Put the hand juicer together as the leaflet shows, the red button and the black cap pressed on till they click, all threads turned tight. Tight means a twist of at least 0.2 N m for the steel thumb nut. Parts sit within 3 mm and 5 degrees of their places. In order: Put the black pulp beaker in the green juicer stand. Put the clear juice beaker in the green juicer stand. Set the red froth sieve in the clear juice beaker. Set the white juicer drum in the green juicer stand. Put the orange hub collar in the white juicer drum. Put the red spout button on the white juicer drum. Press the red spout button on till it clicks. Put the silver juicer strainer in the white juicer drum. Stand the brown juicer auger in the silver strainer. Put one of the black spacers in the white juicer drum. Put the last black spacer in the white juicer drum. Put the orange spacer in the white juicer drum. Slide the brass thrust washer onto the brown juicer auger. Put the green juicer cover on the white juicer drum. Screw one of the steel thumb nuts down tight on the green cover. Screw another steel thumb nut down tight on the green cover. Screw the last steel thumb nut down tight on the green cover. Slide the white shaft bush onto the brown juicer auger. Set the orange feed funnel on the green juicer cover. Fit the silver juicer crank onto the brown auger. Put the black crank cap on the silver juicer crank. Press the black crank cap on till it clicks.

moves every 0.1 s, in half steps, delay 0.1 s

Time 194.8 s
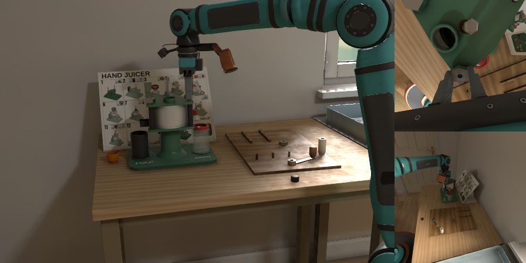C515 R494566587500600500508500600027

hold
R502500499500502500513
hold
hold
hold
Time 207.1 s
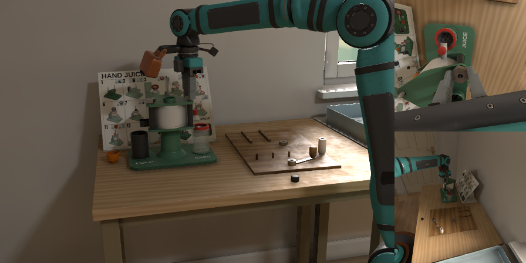C515 R494566587500600500537500407027

R502496499500650500500
R502496499500650500500
R502496499500650500500
R502496499500652500500
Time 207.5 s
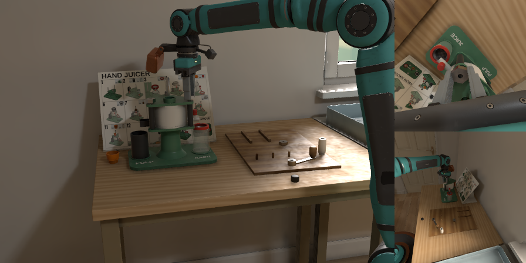C515 R494566587500600500447500415027

R502496499500652500500
R502496499500652500500
R502496499500652500500
R504496498500652500500
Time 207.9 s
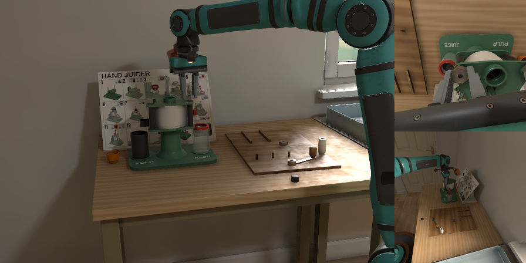C515 R494566587500600500402500482027

R504496498500650500500
R504496498500650500500
R504496498500650500500
R504494498500652500500
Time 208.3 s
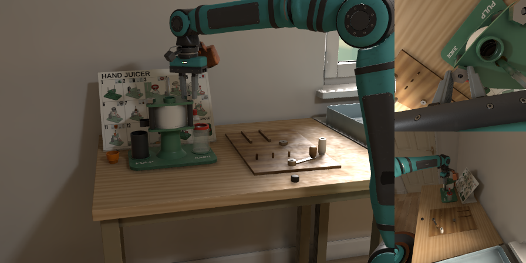C515 R494567587500600500415500552027

R504494498500648500500
R504494498500632500500
R504494498500606500500
R504494498500568500500
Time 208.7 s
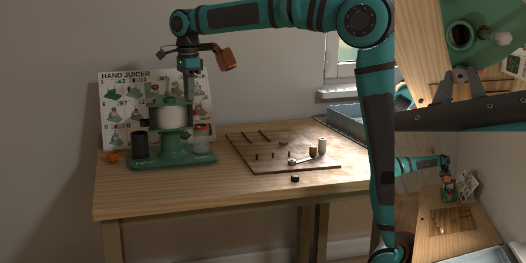C515 R494567587500600500479500598027

R504494498500536500500
hold
hold
hold
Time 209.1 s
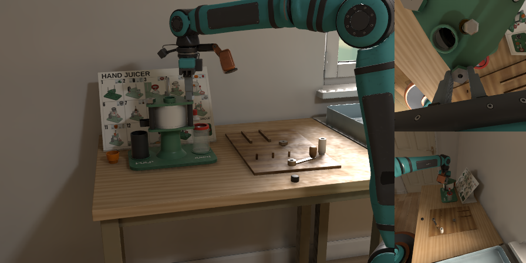C515 R494567587500600500509500600027

hold
R504494498500500500513
hold
hold
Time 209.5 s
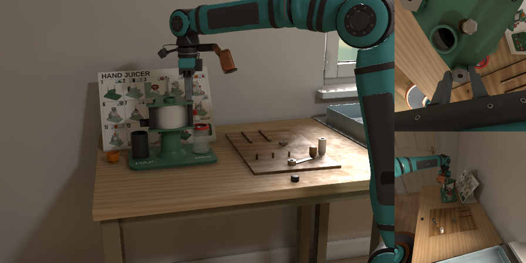C515 R494566587500600500509500600040

hold
R502498499500474500500
R502498499500430500500
R502498499500388500500
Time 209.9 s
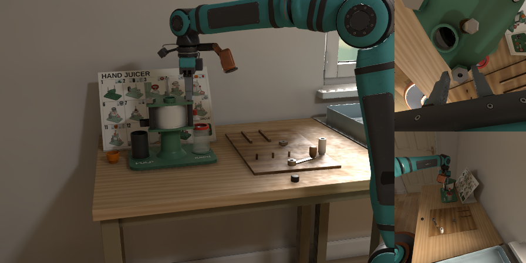C515 R494566587500600500503500600040

R502498499500362500500
R501498497501352502500
R503496496501350502500
R503496496501350502500
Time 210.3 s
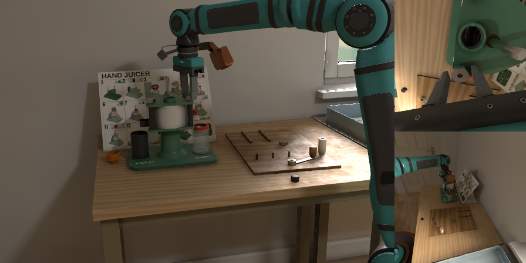C515 R494566587500600500436500577040

R504496498500350500500
R502498499500348500500
R502498499500348500500
R502498499501348502500
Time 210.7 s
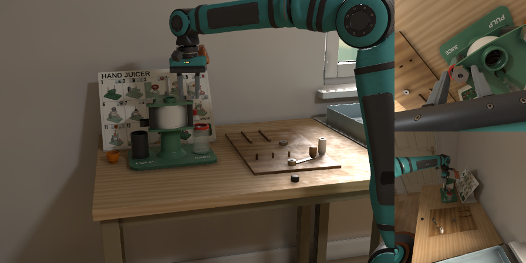C515 R494566587501600500400501504040

R504496498501348502500
R504496498501350502500
R504496498500350500500
R502498499500350500500
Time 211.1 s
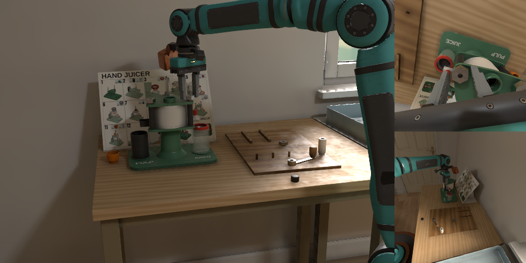C515 R494566587500600500438500422040

R502498499500348500500
R502498499498348501500
R504496498498348501500
R504496498498350501500
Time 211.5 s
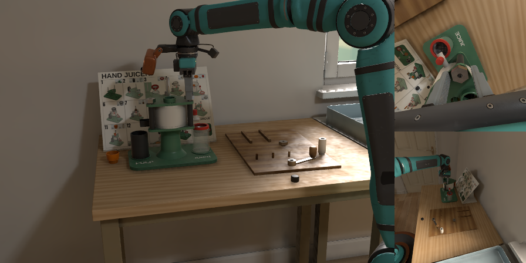C515 R494566587500600500506500400040

R502496499500350500500
R502496499500350500500
R502498499500348500500
R502498499500348500500
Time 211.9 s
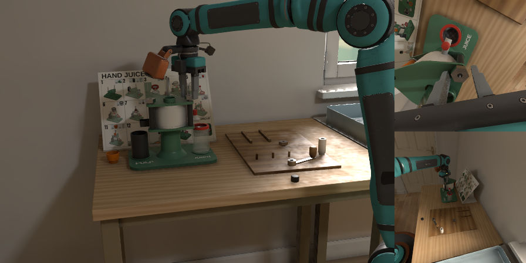C515 R494566587500600500578500437040

R502498499500348500500
R502496499500360500500
R502496499499380498500
R504496498499412498500
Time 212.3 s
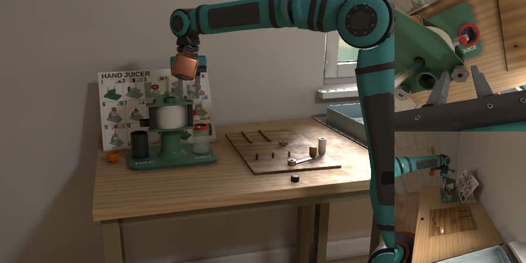C515 R494566587500600500599500513040

hold
R504498498500476500500
hold
R502498499500498500479
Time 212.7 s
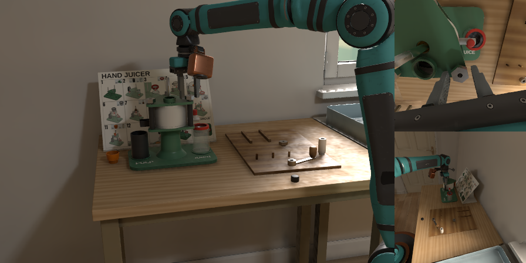C515 R494566587500600500591500542040

hold
hold
hold
R502496499500526500500
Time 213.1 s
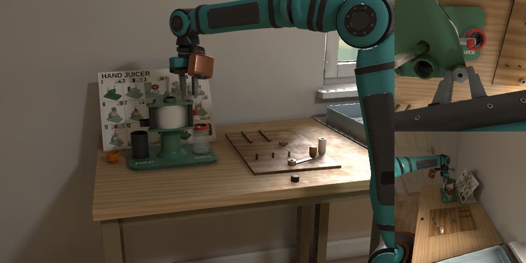C515 R494566587500600500591500542027

R502496499500570500491
R502496499500612500500
R502496499500638500500
R502496499500646500500
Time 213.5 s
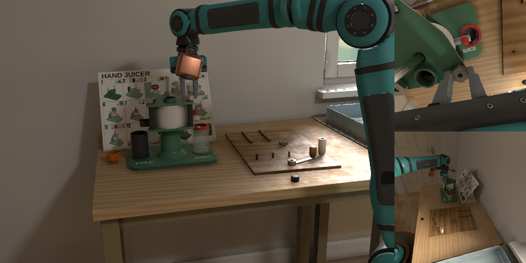C515 R494566587500600500600500505027

R504496498500650500500
R504496498500650500500
R504496498500652500500
R504496498500652500500
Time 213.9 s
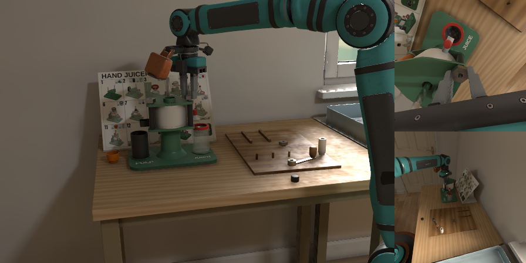C515 R494566587500600500572500430027

R504496498500652500500
R504496498500650500500
R504496498500650500500
R504496498500652500500
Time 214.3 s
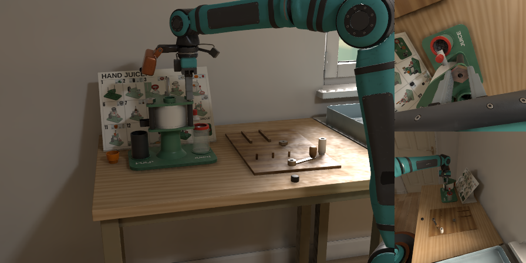C515 R494566587500600500497500400027

R504496498500652500500
R504496498500652500500
R504496498500650500500
R504496498500650500500
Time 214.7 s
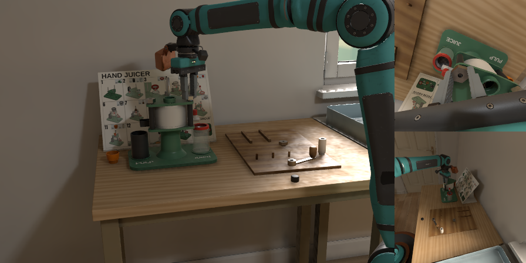C515 R494566587500600500417500444027

R504496498500652500500
R504496498500652500500
R504496498500652500500
R503496496500652500500
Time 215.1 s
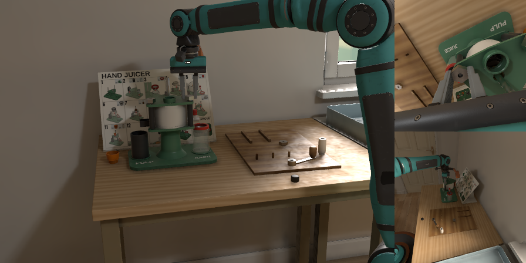C515 R494566587500600500401500513027

R503496496500652500500
R503496496500650500500
R504496498500650500500
R502494499500640500500
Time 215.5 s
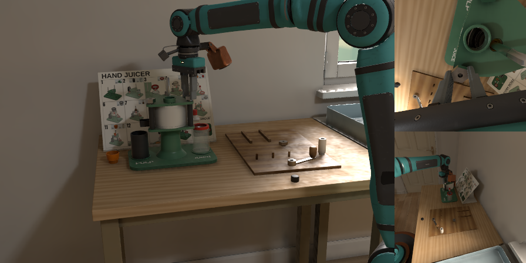C515 R494567587500600500443500582027

R502494499500620500500
R502494499500588500500
R502494499500552500500
hold
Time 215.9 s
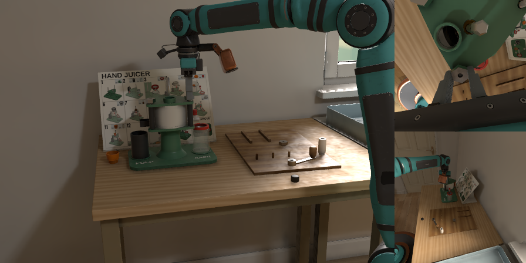C515 R494567587500600500503500600027

hold
hold
hold
R502494499500500500513
hold
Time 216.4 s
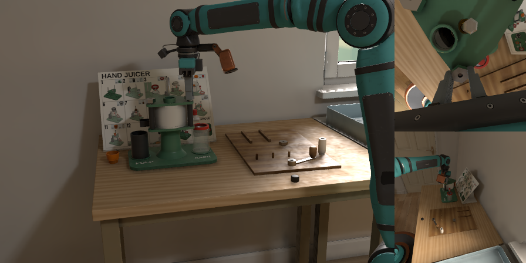C515 R494567587500600500509500600027

hold
hold
R503498496500492500500
R503498496500454500500
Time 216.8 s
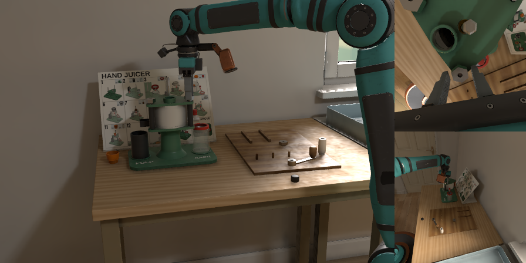C515 R494566587500600500508500600040

R504498498500408500500
R502498499500372500500
R502498499500356500500
R502496499500352500500
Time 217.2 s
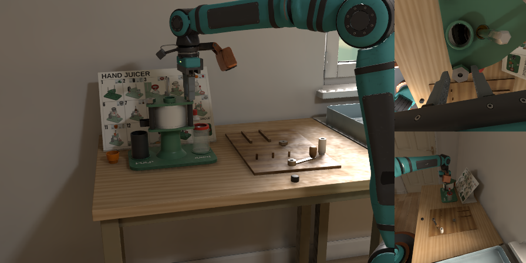C515 R494566587500600500462500592040

R504496498500350500500
R504496498500350500500
R504498498501348502500
R502498499501348502500
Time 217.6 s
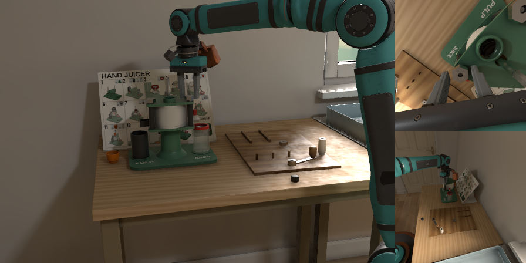C515 R494566587501600500406501535040

R502498499501348502500
R502496499500350500500
R504496498500350500500
R504496498500350500500
